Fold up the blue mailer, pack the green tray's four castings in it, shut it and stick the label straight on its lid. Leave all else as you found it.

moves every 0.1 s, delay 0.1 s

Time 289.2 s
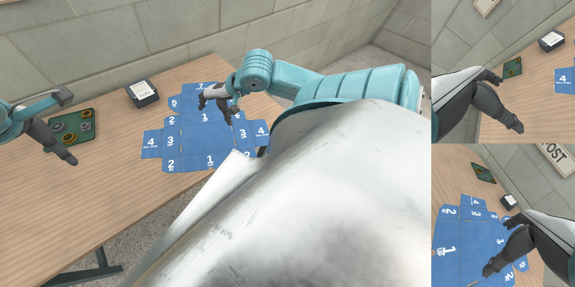C558 R500607347500600500420500560096t515488623i521606624m504606625e590573319 L417577297500600500580500440096t515512623i521394624m504394625e398538220 E447558

hold
B501500497
B503499489
B506498477
B509496466
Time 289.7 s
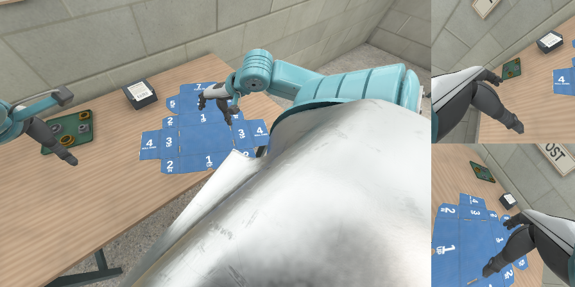C558 R500607347500600500420500560096t515488623i521606624m504606625e590573319 L417577297500600500580500440096t515512623i521394624m504394625e398538220 E447558

B512495456
B514495447
B516494439
B518493433
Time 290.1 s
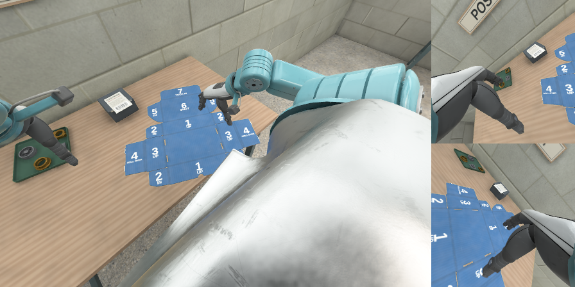C558 R500607347500600500420500560096t515488623i521606624m504606625e590573319 L417577297500600500580500440096t515512623i521394624m504394625e398538220 E447558

B520492428
B520492424
B520491423
B520491423
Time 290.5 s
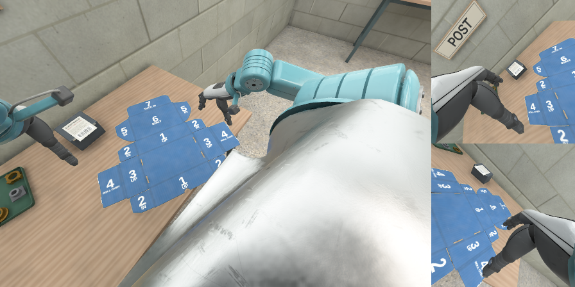C558 R500607347500600500420500560096t515488623i521606624m504606625e591573319 L417577297500600500580500440096t515512623i521394624m504394625e398538220 E447558

B520492425
B519493428
B518493433
B516493440
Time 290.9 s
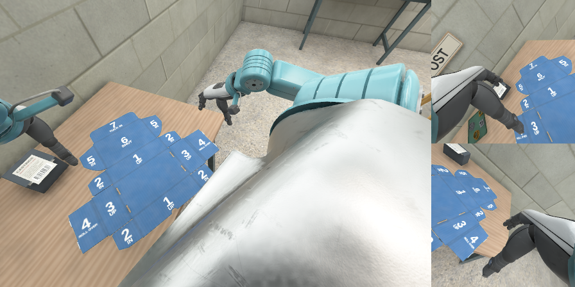C558 R500607347500600500420500560096t515488623i521606624m504606625e589573320 L417577297500600500580500440096t515512623i521394624m504394625e399538216 E447558

B514494448
B512496457
B509497466
B506498477
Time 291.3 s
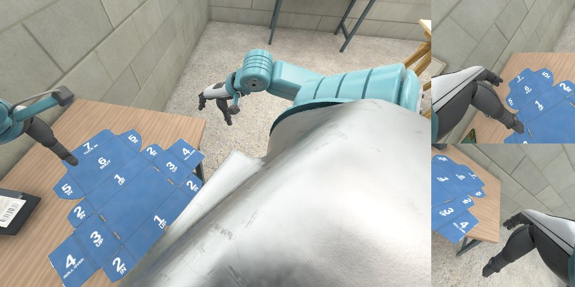C558 R500607347500600500420500560096t515488623i521606624m504606625e589573319 L417577297500600500580500440096t515512623i521394624m504394625e398538218 E447558

B503499489
hold
hold
B500500500 E503500
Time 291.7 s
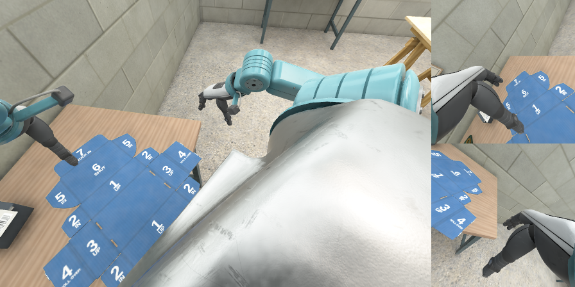C558 R500607347500600500420500560096t515488623i521606624m504606625e590573319 L417577297500600500580500440096t515512623i521394624m504394625e398538220 E447558

E520501
E549502
E583504
E612505
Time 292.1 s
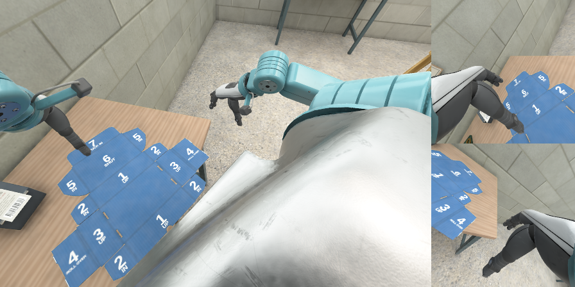C558 R514607346500600500428500569096t515488623i521606624m504606625e600573308 L425577306500600500572500431096t515512623i521394624m504394625e397538232 E454558

E630506
E632506
E619506
E592505
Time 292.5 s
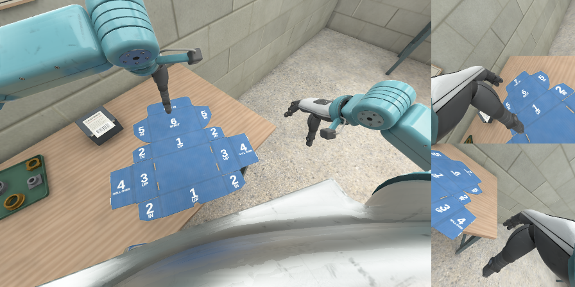C559 R571607323500600500474500597096t515488623i521606624m504606625e625573246 L475577335500600500526500403096t515512623i521394624m504394625e412538287 E485559

E556503
hold
hold
hold
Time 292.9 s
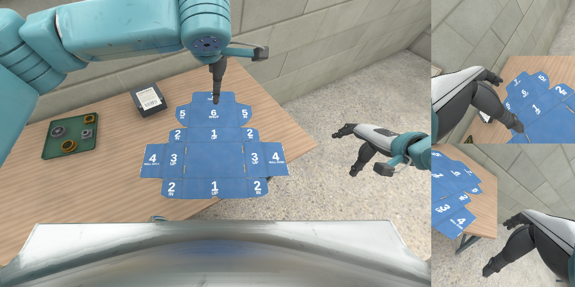C560 R592607303500600500499500600096t515488623i521606624m504606625e624572215 L501576339500600500501500400096t515512623i521394624m504394625e429538307 E500560

hold
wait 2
R500501500 Le501505500
R500505500e494514500 L501505500e506530500
R500510500e488527500 L501510500e512557498
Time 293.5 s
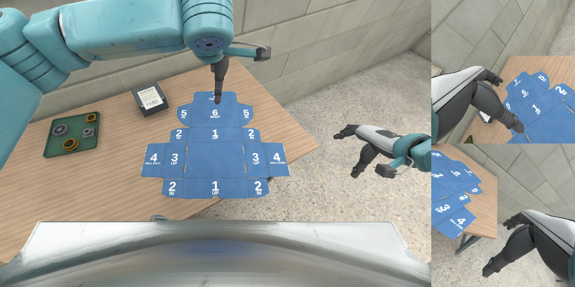C560 R592607303500600500500500600096t515488623i521606624m504606625e623574214 L502576339500600500500500400096t515512623i521394624m504394625e430542308 E500560

R500511500e487530500 L500513501e517566495
R500506500e490521501 L499507501e521557491
Re494511501 L499502499e516535492
Le507513495
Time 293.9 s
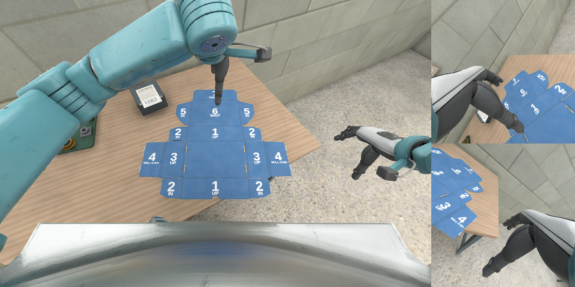C560 R592606301500600500500500600096t515488623i521606624m504606625e619580213 L502576338500600500500500400096t515512623i521394624m504394625e437561304 E500560

L500500500
hold
hold
Lm500503500
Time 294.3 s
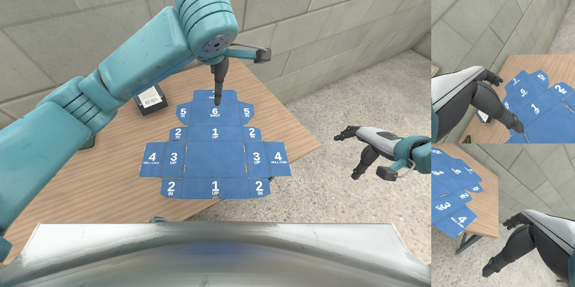C560 R592607302500600500500500600096t515488623i521606624m504606625e619580213 L502577338500600500500500400096t515512623i521394624m504394625e438562303 E500560

Li498500500m500520498
Li496500500m500547483
Li495500500m502555459
Lm502539454
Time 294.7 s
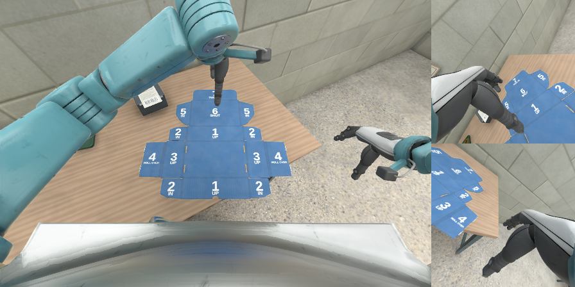C560 R592607302500600500500500600096t515488623i521606624m504606625e619580213 L502576338500600500500500400079t515512623i517394624m504441607e438562303 E500560

Li498500500m502515468
hold
Lm500501496
hold
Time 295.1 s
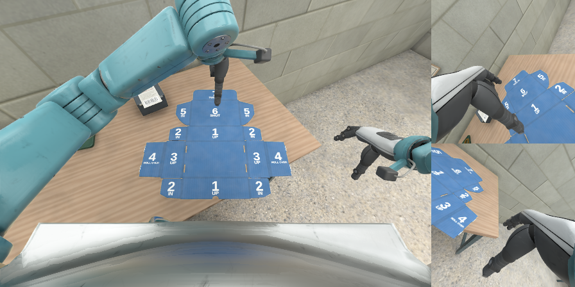C560 R592607302500600500500500600096t515488623i521606624m504606625e619580213 L502576338500600500500500400072t515512623i516395624m506456575e438562303 E500560

Rm500497500
Ri498500500m500480498
Ri496500500m500453483
Ri495500500m502444459
Rm502461454
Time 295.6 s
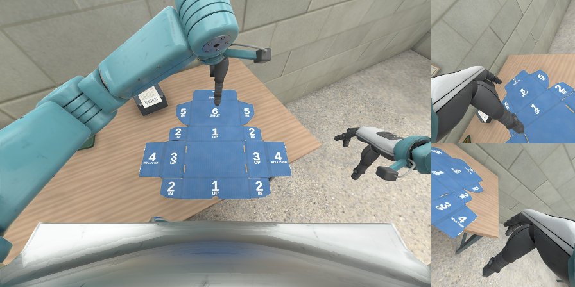C560 R592607302500600500500500600079t515488623i518606624m504559607e619580213 L502576338500600500500500400071t515512623i516394624m506457575e438562303 E500560

Ri498500500m502485467
hold
hold
hold
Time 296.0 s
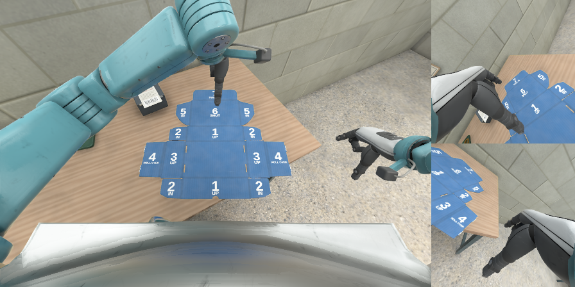C560 R592607302500600500500500600072t515488623i516605624m506544575e619580213 L502576338500600500500500400071t515512623i516394624m506457575e438562303 E500560

L499501500500501500500
L498505498498503501500
L495512496495507501500e493510496
L491520494492511501500e488517492
L486527491490516501500e482522488
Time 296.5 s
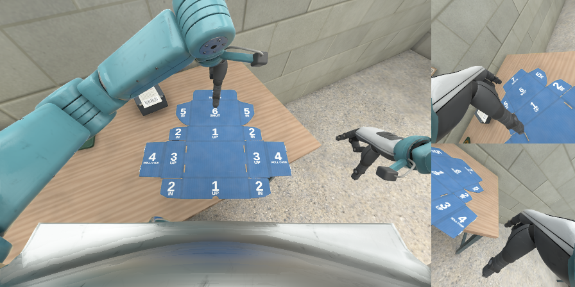C560 R592607302500600500500500600072t515488623i516605624m506544574e619580213 L501579337499600497495497400071t515512623i516394624m506457575e436563303 E500560

L483532487489520501500e478526484
L479537483489524500500e474529480
L476539479489527499500e470531474
L474540475491529497500e468531469
